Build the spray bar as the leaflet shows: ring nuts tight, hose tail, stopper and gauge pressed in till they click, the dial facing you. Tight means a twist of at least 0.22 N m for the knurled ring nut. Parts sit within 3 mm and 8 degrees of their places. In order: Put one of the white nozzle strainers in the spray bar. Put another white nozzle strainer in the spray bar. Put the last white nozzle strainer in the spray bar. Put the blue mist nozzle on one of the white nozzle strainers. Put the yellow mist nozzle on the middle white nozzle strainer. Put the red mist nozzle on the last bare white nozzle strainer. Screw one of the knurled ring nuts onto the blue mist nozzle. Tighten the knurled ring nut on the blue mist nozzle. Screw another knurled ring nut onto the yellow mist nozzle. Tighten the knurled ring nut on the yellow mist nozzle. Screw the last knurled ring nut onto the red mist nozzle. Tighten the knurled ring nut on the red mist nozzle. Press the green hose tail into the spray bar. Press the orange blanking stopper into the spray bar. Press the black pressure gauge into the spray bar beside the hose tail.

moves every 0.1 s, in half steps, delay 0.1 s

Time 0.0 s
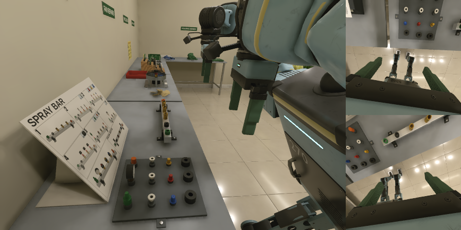C525 R537538422499600500508500600110e603490462 L543540334500600501509499600110e543506259

hold
B502499506
B507497521
B514494539
B518492551
B518492551
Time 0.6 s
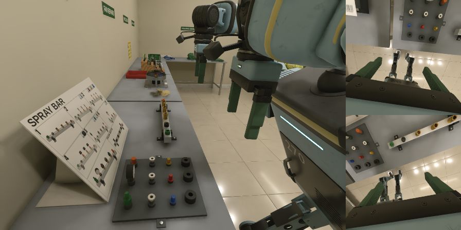C525 R525538414499600500498500600110e586490461 L539540327500600501499499600110e547506253

B515493541
B508496524
hold
hold
hold
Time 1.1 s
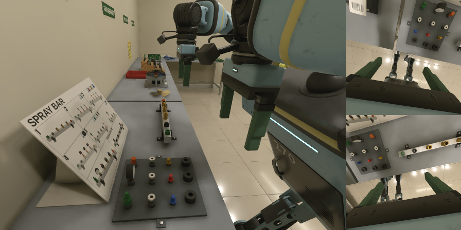C525 R516538407499600500490500599110e573490459 L537540321500600501491499600110e551506248

hold
hold
hold
hold
L509500478
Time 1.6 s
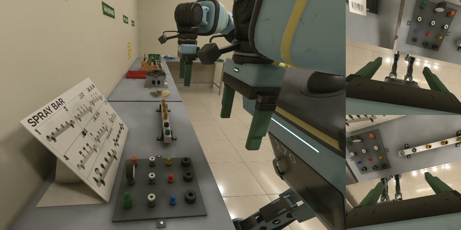C525 R516538407499600500490500599110e573490459 L537540321500600501491499600110e551506248

L515500454
L524500429
L531500411
L535500401
L537500399e564526420
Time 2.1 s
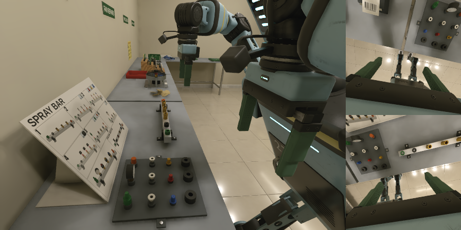C525 R516538407499600500490500599110e573490459 L544540301499600501491499600110e561511230

L535500401
L533498407
L526500427498500498500
L518500451
L509500476
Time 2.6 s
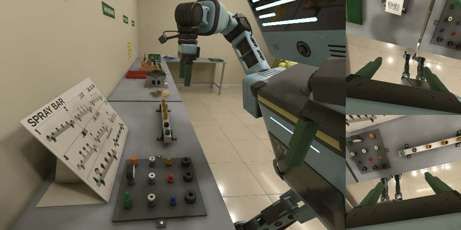C525 R516538407499600500490500599110e573490459 L551540279500600501491499600110e576519215

hold
hold
hold
hold
R500500502
R502498506498504500500
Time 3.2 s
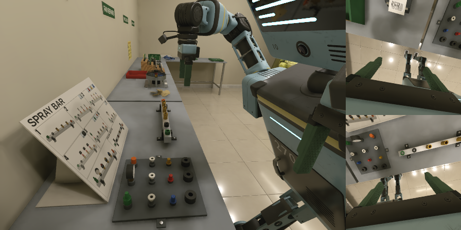C525 R516538407499600500490500599110e573490459 L552540279500600500491500600110e576519214

R502496512498508502500
R504494516496512502500
R505492522494516502500
R507492526494518504500
R509492532492522504500
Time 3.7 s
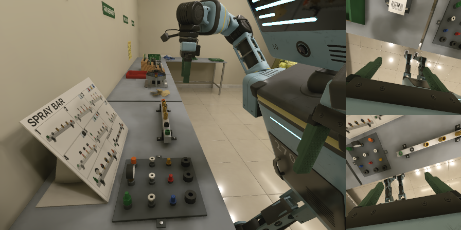C525 R517536412497600496502504600110e577492464 L552540279500600500491500600110e576519214

R511492534490526504500
R513492538488528502500
R515494538486530502500
R517496539484532502500
R519500539484534502500
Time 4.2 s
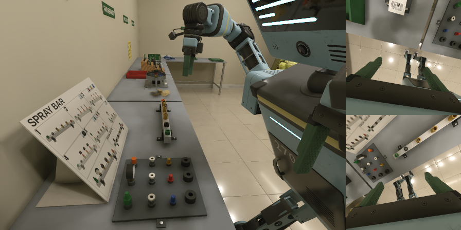C525 R521534423492599485529517594110e586501474 L552540279500600500491500600110e576519214

R517502537482534499500
R517506533478534497500
R517510529476534495500
R517514523474532493500
R514516514474530493500
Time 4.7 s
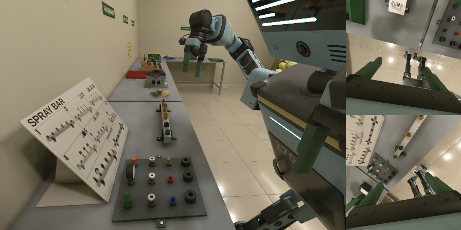C525 R526537432486593465560536571110e593518485 L552540279500600500491500600110e576519214

R512518506474528491500
R508520498472526489500e491582522
R504522488472520487500e484580516
R501522480476514487500e470578509
R495522472478508487500e462574503
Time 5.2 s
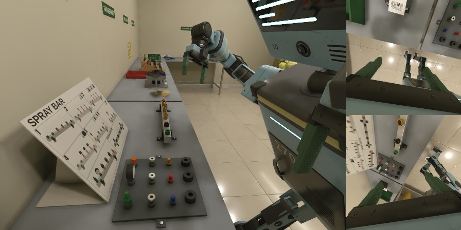C525 R527542431486584448576543549110e589541491 L552540279500600500491500600110e576519214

R489522466482502489500e452568495 Le500500500
R485524462486494492500e444564490
R481524453490486496500e435552482
R478524449494480500500e435538478
R478524445498476502500e433530474
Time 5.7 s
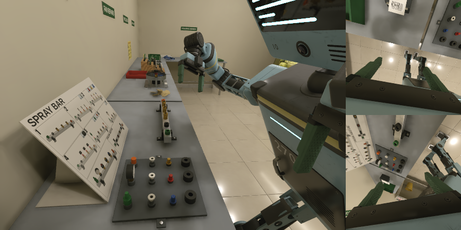C525 R523548419496578437575544550110e573556487 L552540279500600500491500600110e576519214

R478526443502472504500e431520470
R478522443506470508500e435508468
R478520441508470510500e437498466
R482520441510470510500e439492464
R486520442512470510500e441486462
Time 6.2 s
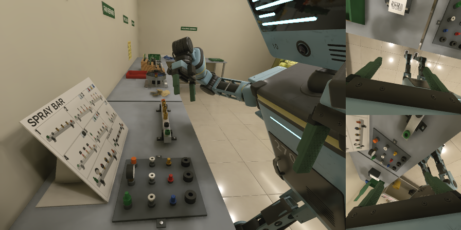C525 R517555403508581442555545571110e555558478 L552540279500600500491500600110e576519214

R488516444514470512500e445480462
R490514446516470512500e449468460
R492514450518472513500e453466461
R493512454520474513500e457464461
R495512460520474511500e463462463
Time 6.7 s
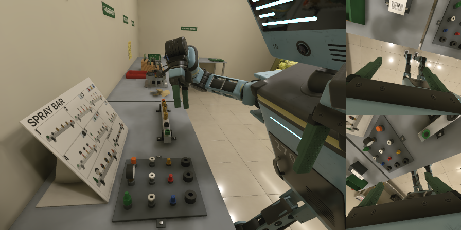C525 R514559388512591461525535590110e541550467 L552540279500600500491500600110e576520214

R495510464520476513500e467456461
R495510470520478513500e473460465
R495508474520480511500e477460467
R495508478520482511500e479464467
R493506482518484511500e485464470
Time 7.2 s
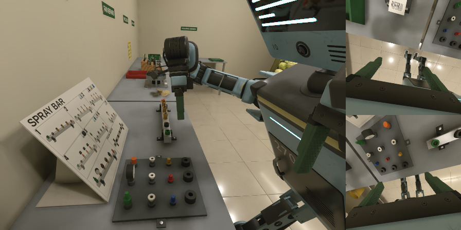C525 R512561380509598480505520598110e533539457 L552540279500600500491500600110e576519214

R494506486516486510500e489466474
R494504490516488508500e493466478
R494502494516490508500e495468480
R494502494512492506500
R496502496510494504500e496482486
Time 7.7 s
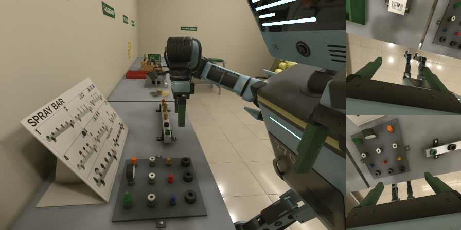C525 R511562378503600495493505600110e531531450 L552540279500600500491500600110e576519214

R496502498508496504500
R498500498506496504500e500484492
hold
R500500500
R500500500500500500500
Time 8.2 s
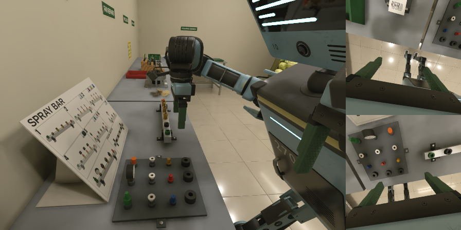C525 R510563377500600500490500599110e531528449 L552540279500600500491500600110e576519214

R500500500
hold
R498500500500500500460
R486510496500500500460
R470524489500500500460
R451542482500500500460
R431558476500500500460
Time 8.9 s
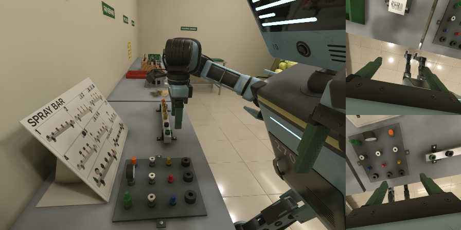C525 R506566375500600500490500599071e528530446 L552540279500600500491500600110e576519214

R427570474500500500469
R433576476e479528465
R452568485e485524478
R476554491
R492534496
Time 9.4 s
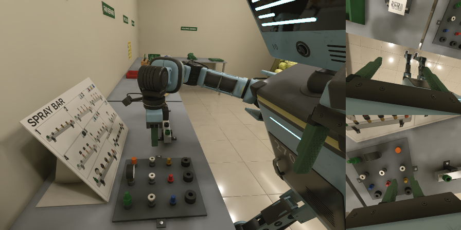C525 R489584370501600500490500600033e523539438 L552540279500600500491500600110e576520214

R496510500500500502500
hold
R500500500
hold
R500510500
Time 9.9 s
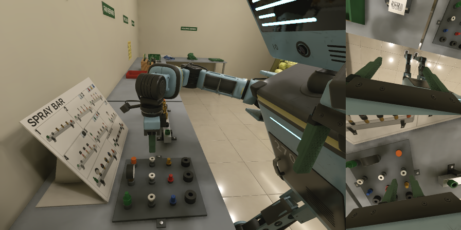C525 R489587370500600500490500600033e523539438 L552540279500600500491500600110e576519214

R500524502
R500538502
R500548502
R500546502
R500536500
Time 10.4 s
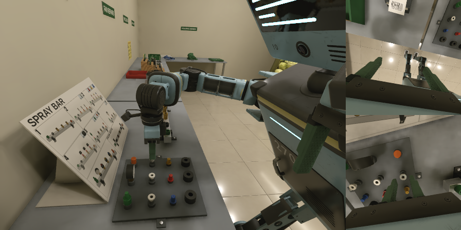C525 R489597370500600500490500600033e523545439 L552540279500600500491500600110e576520214

R500520500
hold
hold
R500500500500500500496
hold
R500500500500500500496
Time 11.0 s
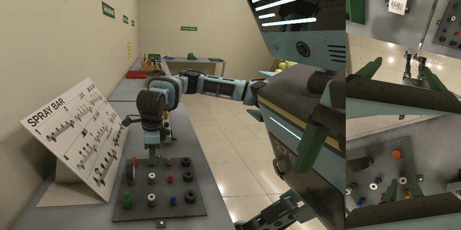C525 R489600370500600500490500600029e523546439 L552540279500600500491500600110e576520214

hold
R500500500500500500496
hold
R500500500500500500496
hold
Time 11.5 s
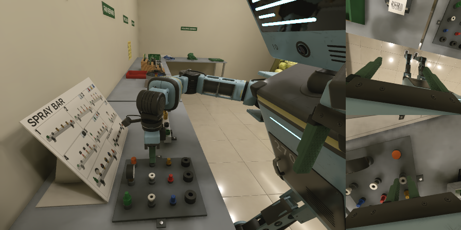C525 R489600370500600500490500600020e523546439 L552540279500600500491500600110e576520214

R500500500500500500496
hold
R500500500500500500496
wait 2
R500480500
R500454500
R500428506e504462502
R499416518e510452512
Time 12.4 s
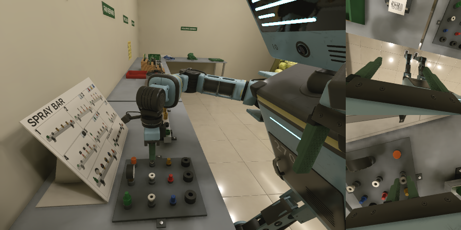C525 R489593370500600500490500600019e523541439 L552540279500600500491500600110e576520214

R500430550
R504458580
R503478598
R503488604
R503494604
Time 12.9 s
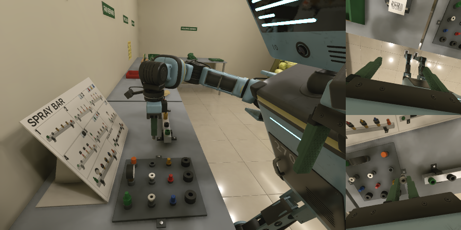C525 R489580389500600500490500599019e532538455 L552540279500600500491500600110e576520214

R503494604e548502563
R503494604e552502562
R503494604e552504556
R503494604
R503492604
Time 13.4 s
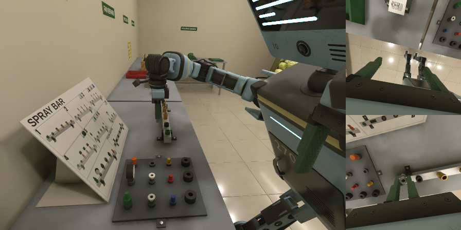C525 R490578418500600500490500599019e546539471 L552540279500600500491500600110e576520214

R503492604
R503494604
R503494604
R503494604
R503492604500500500500e537502521
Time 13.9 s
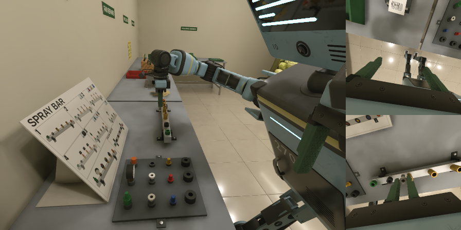C525 R491576447500600500490500600019e559542480 L552540279500600500491500600110e576519214

R503492604e531498517
R501492604e526498513
R501494604
R503494600
R503496594
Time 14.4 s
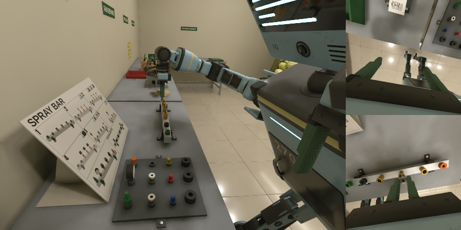C525 R492574476500600499490501599019e565542484 L552540279500600500491500600110e576520214

R502510564
R501522530
R500518510
hold
hold
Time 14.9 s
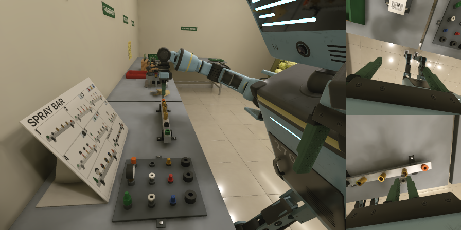C525 R493577488500600500490500599019e567543484 L552540279500600500491500600110e576519214

hold
R504510504
R508520508
R506524506
R502524502
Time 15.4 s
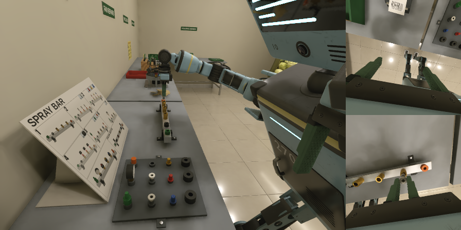C525 R494580489500600500490500600019e568545485 L552540279500600500491500600110e576519214

R500524498
R500526498
R500530500
R502528500
R500516500
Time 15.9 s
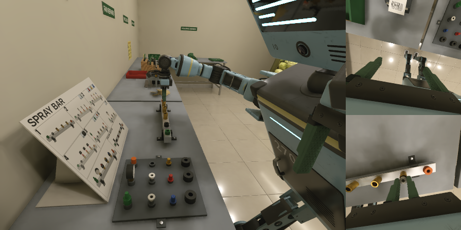C525 R494588489500600500490500600019e570546486 L552540279500600500491500600110e576519214

hold
R500500500
hold
R500500500500500500514
hold
hold
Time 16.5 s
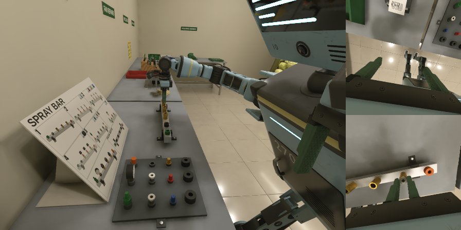C525 R494588489500600500490500600033e570547486 L552540279500600500491500600110e576519214

hold
R500496500
R500478498
R498460488
R498468450
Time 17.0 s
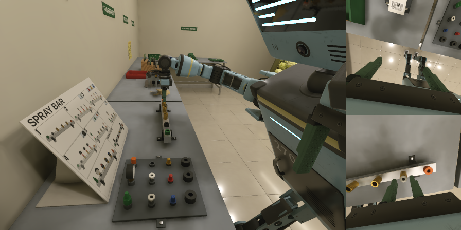C525 R494584488500600500490500600033e569546485 L552540279500600500491500600110e576519214

R499488414e490494496
R499504396e486494496
R499512390e482496493
R499514390e474498489
R499512390e468498487
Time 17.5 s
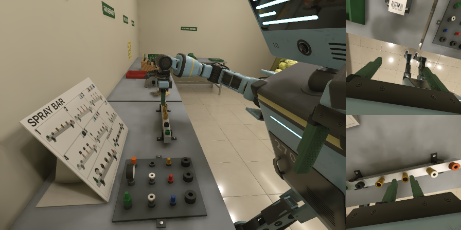C525 R493584460500600501490499600033e565545484 L552540279500600500491500600110e576519214

R497512390e463498481
R497512390e457496477
R497512390e451494470
R497512390e447494464
R499510390e445492460
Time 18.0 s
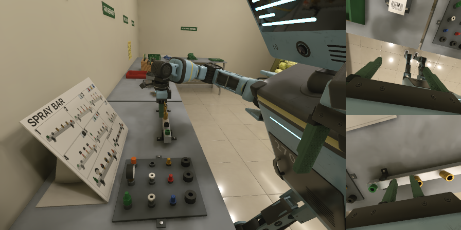C525 R492587430500600500490500600033e552543476 L552540279500600500491500600110e576519214

R499512390
R497512390
R497512392
R497512392
R497512390e444496430
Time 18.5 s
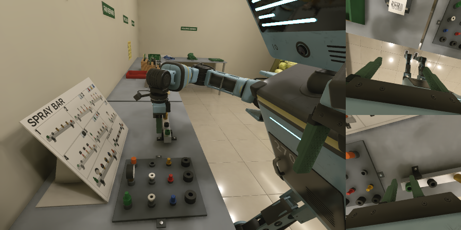C525 R492591399500600500490500599033e536543461 L552540279500600500491500600110e576520214

R497512390e448494426
R497512390e450494418
R497512392
R497514392
R497512394
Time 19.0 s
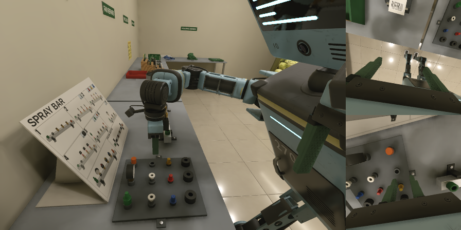C525 R491594369501600500490500599033e523543438 L552540279500600500491500600110e576519214

R497510400500500502500
R498508420
R500506446e490494450
R499502474e497492478
Re498498492
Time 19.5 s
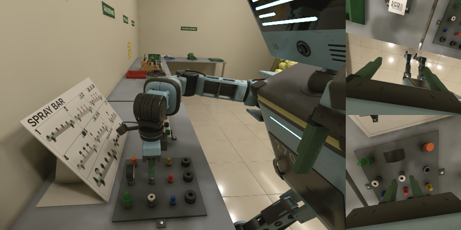C525 R490596350500600500490500600033e518543422 L552540279500600500491500600110e576519214

hold
hold
R500508500
R502516500
R502520500
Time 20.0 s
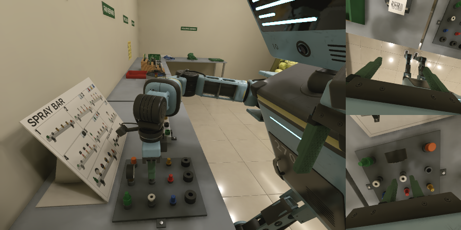C525 R490598350500600500490500599033e518544422 L552540279500600500491500600110e576519214

R500518500
R500510500
hold
R500500500500500500496
hold
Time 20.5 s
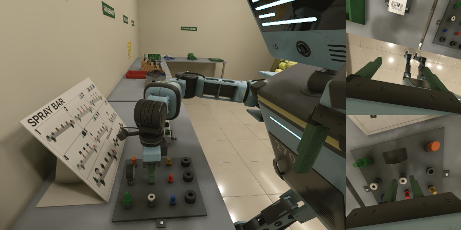C525 R490600350500600500490500600029e518545422 L552540279500600500491500600110e576519214

R500500500500500500496
hold
R500500500500500500496
hold
R500500500500500500496
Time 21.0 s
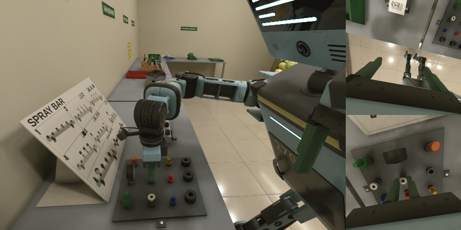C525 R490600350500600500490500600021e518545422 L552540279500600500491500600110e576519214

hold
R500500500500500500496
hold
R500500500500500500496
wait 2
R500480500
R500456500
R500430506
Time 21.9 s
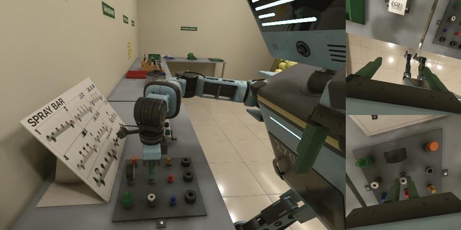C525 R490595350500600500490500600019e518543422 L552540279500600500491500600110e576519214

R499418518
R501432548e511462540
R504458578
R505482596
R505494600
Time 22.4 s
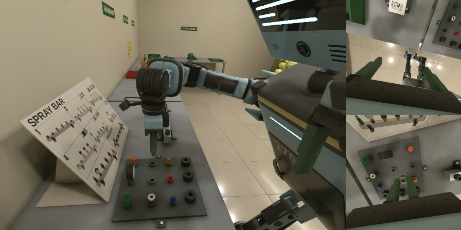C525 R491581366499600499490500599019e523536435 L552540279500600500491500600110e576519214

R505498602
R503498602e540502579
R503498602e544504577
R505498600e546506571
R505498602500500498500e550504568
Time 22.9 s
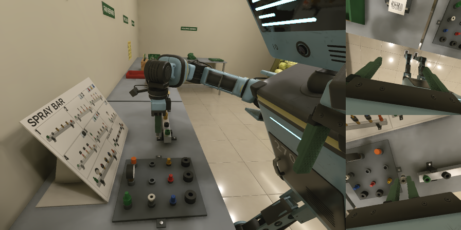C525 R492580394499600500490500599019e534538458 L552540279500600500491500600110e576519214

R505498602
R503498602
R503498602
R503498602
R503498602
